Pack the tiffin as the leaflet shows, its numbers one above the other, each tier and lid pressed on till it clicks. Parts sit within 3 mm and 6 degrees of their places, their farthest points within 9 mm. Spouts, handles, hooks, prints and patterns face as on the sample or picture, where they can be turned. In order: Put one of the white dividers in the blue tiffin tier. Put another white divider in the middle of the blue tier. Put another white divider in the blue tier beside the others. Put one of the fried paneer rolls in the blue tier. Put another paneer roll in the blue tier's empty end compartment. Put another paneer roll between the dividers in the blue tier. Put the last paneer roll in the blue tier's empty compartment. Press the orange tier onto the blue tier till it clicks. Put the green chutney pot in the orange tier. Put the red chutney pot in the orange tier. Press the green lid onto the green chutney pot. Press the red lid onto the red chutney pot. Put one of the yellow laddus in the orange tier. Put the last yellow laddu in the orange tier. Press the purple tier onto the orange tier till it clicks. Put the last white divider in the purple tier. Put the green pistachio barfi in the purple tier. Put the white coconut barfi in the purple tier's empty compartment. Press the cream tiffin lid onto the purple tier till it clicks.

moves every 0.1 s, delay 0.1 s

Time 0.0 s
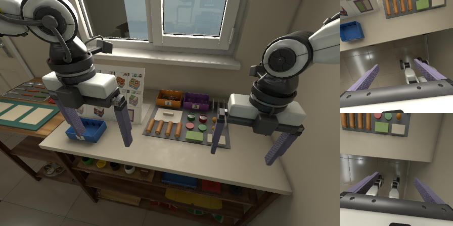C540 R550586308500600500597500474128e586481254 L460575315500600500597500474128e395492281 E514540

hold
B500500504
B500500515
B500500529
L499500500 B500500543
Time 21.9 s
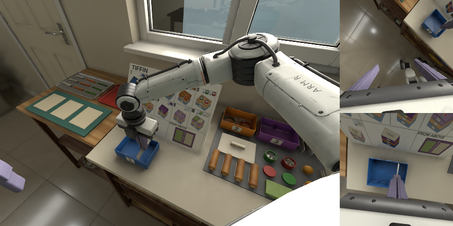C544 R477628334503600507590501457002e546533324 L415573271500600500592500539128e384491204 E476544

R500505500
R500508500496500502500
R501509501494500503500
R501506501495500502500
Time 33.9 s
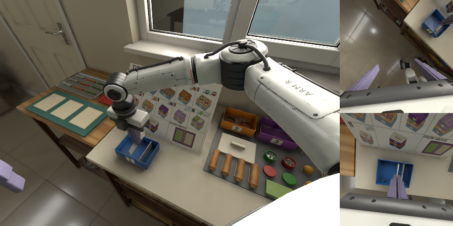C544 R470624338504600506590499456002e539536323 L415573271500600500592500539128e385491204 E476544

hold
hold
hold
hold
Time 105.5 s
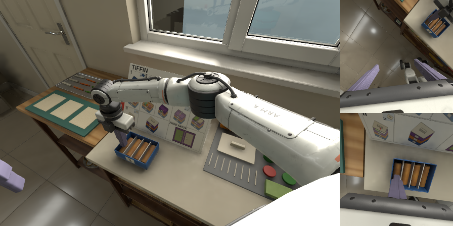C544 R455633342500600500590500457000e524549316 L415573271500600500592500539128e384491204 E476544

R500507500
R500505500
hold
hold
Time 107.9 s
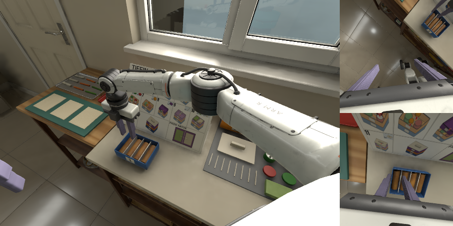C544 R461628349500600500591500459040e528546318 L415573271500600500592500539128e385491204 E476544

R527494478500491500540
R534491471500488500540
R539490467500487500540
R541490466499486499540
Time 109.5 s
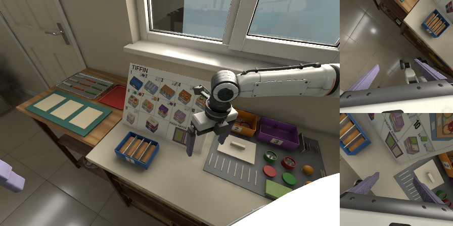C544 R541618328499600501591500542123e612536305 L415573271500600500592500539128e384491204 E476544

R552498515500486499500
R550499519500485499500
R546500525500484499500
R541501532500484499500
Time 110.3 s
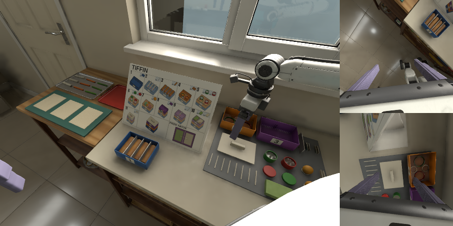C544 R578618355500600499562501578123e621536295 L415573271500600500592500539128e384491204 E476544

R523503549501486500500
R521506545501486500500
R514511533502490499500
R508515519501494499500
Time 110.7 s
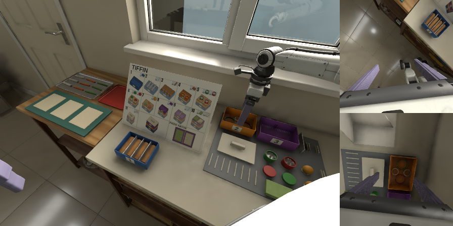C544 R587621373499600500547501588123e612537305 L415573271500600500592500539128e384491204 E476544

R503510509
R500504503
hold
hold
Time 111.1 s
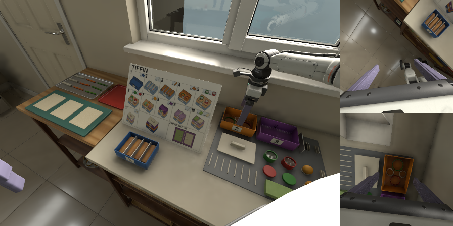C544 R588624376500600500545500590123e610538307 L415573271500600500592500539128e384491204 E476544

R500507500
R501514500500501500500
R501516500
R500514501
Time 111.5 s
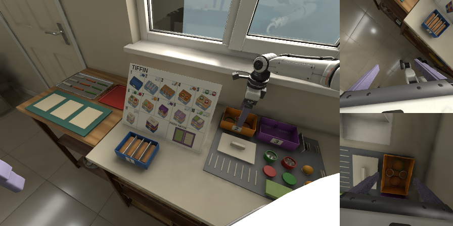C544 R588628376500600500545500589123e610539307 L415573271500600500592500539128e385491204 E476544

R500514500
R500513500
R500511500
R500509500
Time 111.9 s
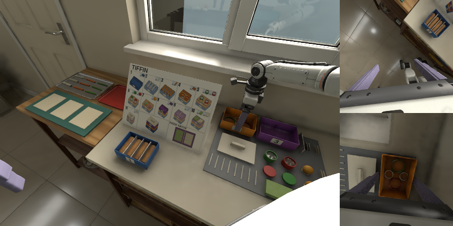C544 R588634376500600500545500589123e608541308 L415573271500600500592500539128e384491204 E476544

R500505500
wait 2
R500500500500500500460
R500500500500500500460
R500500500500500500460
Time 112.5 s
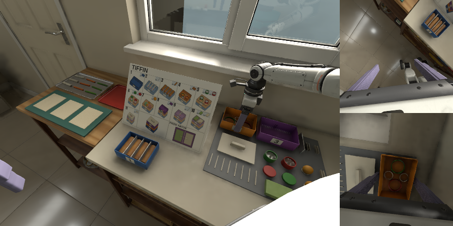C544 R588636376500600500545500589123e608542308 L415573271500600500592500539128e385491204 E476544

hold
R500500500500500500460
R500500500500500500490
R500500500500500499490
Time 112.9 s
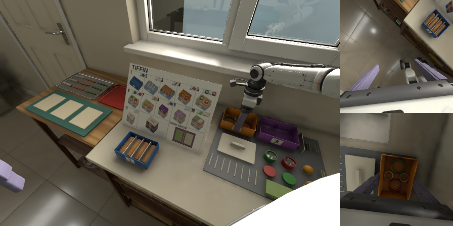C544 R588636376500600500545500589109e608542308 L415573271500600500592500539128e385491204 E476544

R500500500500500500490
hold
hold
hold
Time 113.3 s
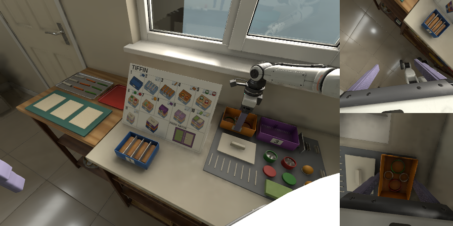C544 R588636376500600500545500589109e608542308 L415573271500600500592500539128e385491204 E476544

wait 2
R500492500
R500483499e504490498
R498475493
R495469485
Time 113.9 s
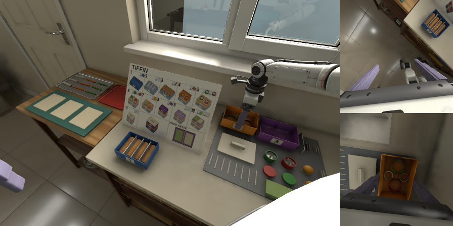C544 R588631375500600500545500589109e609540307 L415573271500600500592500539128e384491204 E476544

R491466473
R488466463
R487467459
R486467458
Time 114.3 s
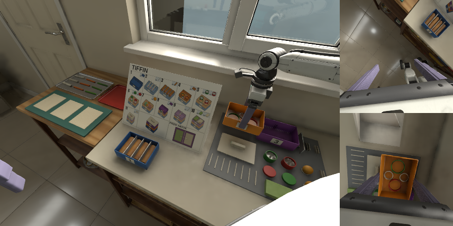C544 R584616362500600501545499589109e618536299 L415573271500600500592500539128e384491204 E476544

R486467458
R485467458
R482468460499499500500
R477471461
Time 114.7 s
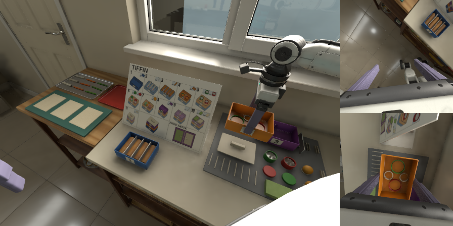C544 R577602344500600501545499589109e626534288 L415573271500600500592500539128e384491204 E476544

R469476463
R461481468
R454488474
R450493478e479490529
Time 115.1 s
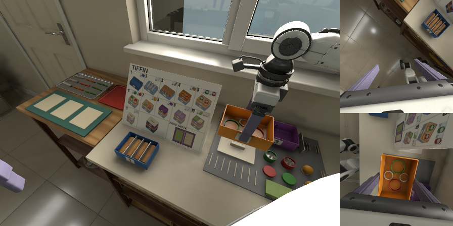C544 R562592329501600501545498589109e626533288 L415573271500600500592500539128e384491204 E476544

R448495481e473488534
R447496483e468486535
R447498482e463489535
R448497483e458489533
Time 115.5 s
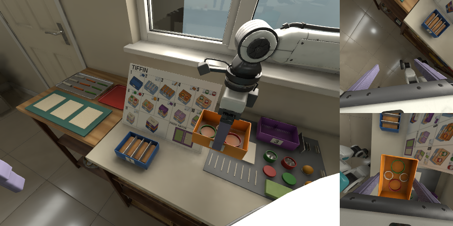C544 R539590321501600501545499589109e614528302 L415573271500600500592500539128e385491204 E476544

R447498484499499501500e453489531
R447499486e451490527
R447503491
R448509499
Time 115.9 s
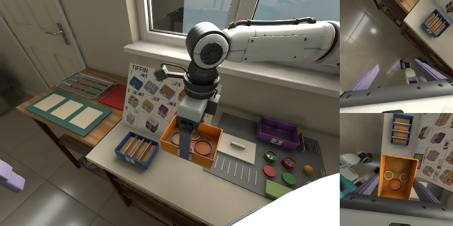C544 R513590315501600500544500590109e587523319 L415573271500600500592500539128e385491204 E476544

R451516508
R455523517
R458527523
R462529526501499501500e464511504
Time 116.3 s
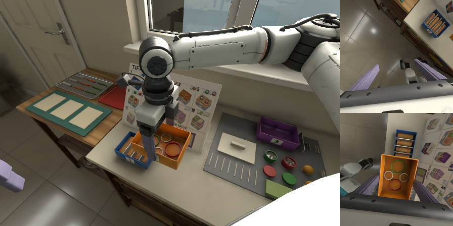C544 R492599321501600499544500590109e567527325 L415573271500600500592500539128e385491204 E476544

R463529528
R464529529
R465529529
R467529527
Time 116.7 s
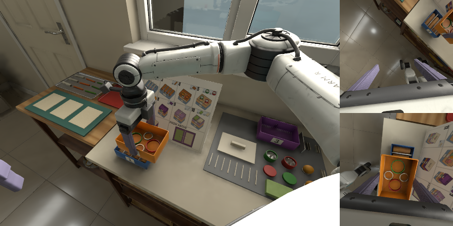C544 R478610331501600499543500590109e554531325 L415572271500600500592500539128e385491204 E476544

R477527519
R488523511
R497514506
hold
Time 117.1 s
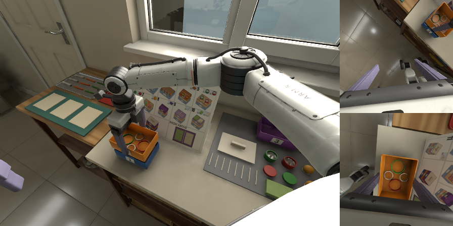C544 R469621338500600500543500590109e541539324 L415572271500600500592500539128e385491204 E476544

hold
hold
R501502501
R502505501
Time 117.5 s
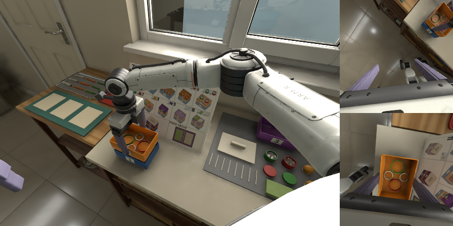C544 R469622338500600500543500590109e541540324 L415572271500600500592500539128e385491204 E476544

R502507500
R501506500
R500505500
R499504500
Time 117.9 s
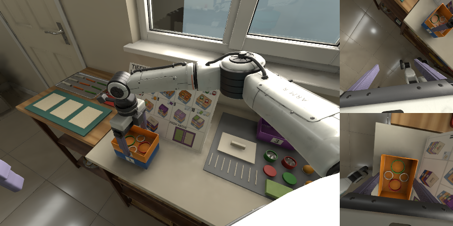C544 R470625339500600500543500590109e542541323 L415572271500600500592500539128e385491204 E476544

R500505500500500501500
R500507500e499500500
R500511500
R500515500
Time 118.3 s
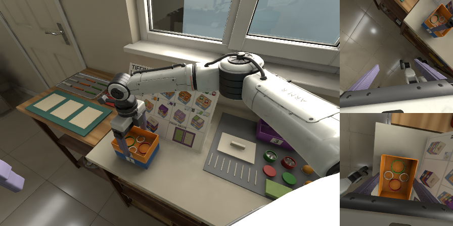C544 R469626339500600500543500590109e541542324 L415573271500600500592500539128e384491205 E476544

R500518500
R500521500
hold
R500519500
R500515500
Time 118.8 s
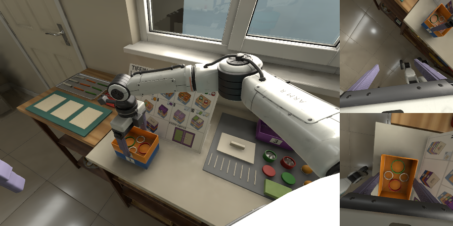C544 R469626339500600500543500590109e540542324 L415573271500600500592500539128e384491205 E476544

R500509500
R500504500
R500499500
R500496500
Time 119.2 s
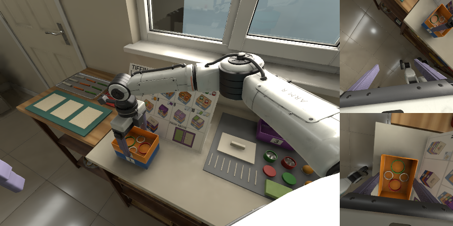C544 R470626339500600500543500590109e542542323 L415573271500600500592500539128e385491204 E476544

R499493500
hold
hold
R500498500
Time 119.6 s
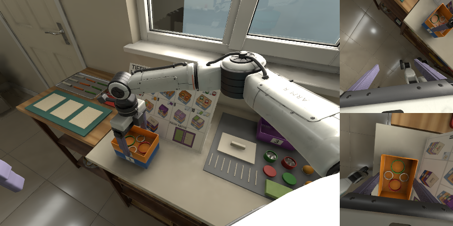C544 R470625339499600500543500590109e542541324 L415573271500600500592500539128e385491204 E476544

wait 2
R500500500
R500503500
R500504500
R500502500500500500510
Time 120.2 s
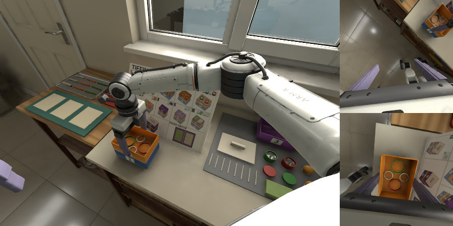C544 R470626339499600500543500590109e542542323 L415573271500600500592500539128e385491204 E476544

R500501500
hold
hold
hold
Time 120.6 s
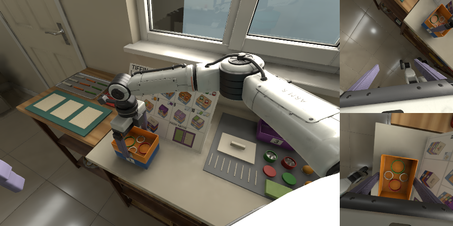C544 R469626339499600500543500590119e542542323 L415573271500600500592500539128e385491204 E476544

hold
R500491500
R502480500
R507468499500499500500e509479504
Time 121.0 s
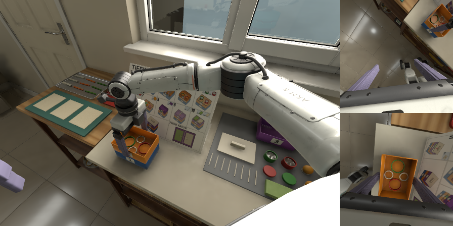C544 R470622339499600500543500590119e543540324 L415573271500600500592500539128e385491204 E476544

R515463498500498499500e517477504 Le500500500
R528467498500498499500e529483505
R540476498500497500460e542486504 Le499498501
R548488498499497500460e547492502
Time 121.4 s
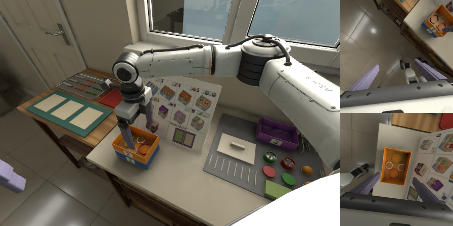C544 R482609338499600501540499592119e556532326 L415574271500600500592500539128e384491205 E476544

R551495497499497499460e550495498
R551499497
R552502497499498499500
R551502497499497499460
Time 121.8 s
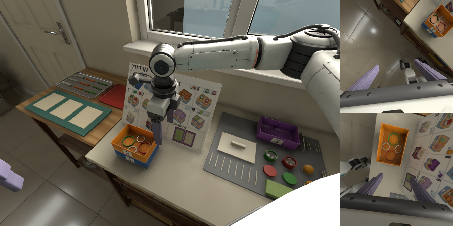C544 R501606336499600501537500593087e573530324 L415572271500600500592500539128e385491204 E476544

R551502497499497499475
R551502497500497499500
R551502497500498500500e546500477
R552502497499498500500e542498474
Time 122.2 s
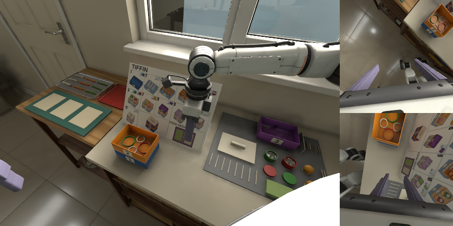C544 R524607335499600501533500594054e595531317 L415572271500600500592500539128e384491204 E476544

R551502497499497499500
R551502497500497499500
R551501498500498499500
R551502497500498499500
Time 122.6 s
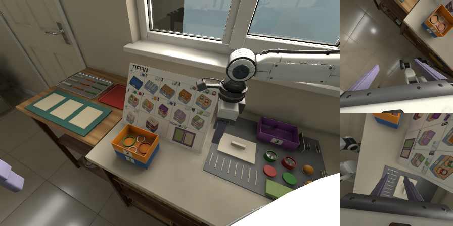C544 R550608333499600500529500596054e618533299 L415573271500600500592500539128e384491204 E476544

R551503497500497499500
R551504497500497499500
R550506497500498499500
R549511498500498500500
